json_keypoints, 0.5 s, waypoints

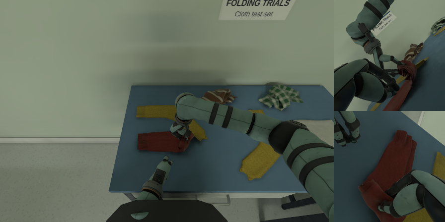R 416 -73 858, -18 -49 -85, 30 80 -52, 3, tips 14 28 105, 18 43 106, 3 44 105. L 306 -8 863, 58 -21 -78, -73 27 -62, 0, tips 10 -39 103, 19 -39 103, 2 -42 106. Base. Head 0 48. Camera 98 -1 1444, 63 0 -78, 0 -100 0
{"right": {"points": [437.7, -14.4, 960.8, 412.7, -81.8, 864.1, 419.5, -63.8, 852.4], "thumb": [13.6, 28.2, 105.1], "index": [18.1, 42.8, 105.7], "middle": [3.4, 43.8, 105.2]}, "left": {"points": [235.9, 17.9, 957.3, 298.6, -5.1, 857.2, 313.3, -10.5, 869.6], "thumb": [10.2, -39.4, 102.7], "index": [19.5, -39.1, 103.2], "middle": [1.9, -42.3, 106.4]}, "base": [0.0, 0.0, 0.000], "head": [0.000, 0.839]}

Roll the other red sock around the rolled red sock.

{"right": {"points": [442.4, 28.1, 939.1, 420.7, -63.3, 863.8, 424.0, -50.0, 849.3], "thumb": [18.9, 69.7, 79.7], "index": [14.3, 15.2, 88.7], "middle": [4.8, 29.9, 97.6]}, "left": {"points": [235.9, 18.2, 957.2, 298.6, -4.7, 856.9, 313.6, -10.3, 869.7], "thumb": [10.0, -38.1, 103.2], "index": [19.6, -38.0, 102.3], "middle": [1.5, -42.2, 106.3]}, "base": [0.1, 0.0, 0.000]}
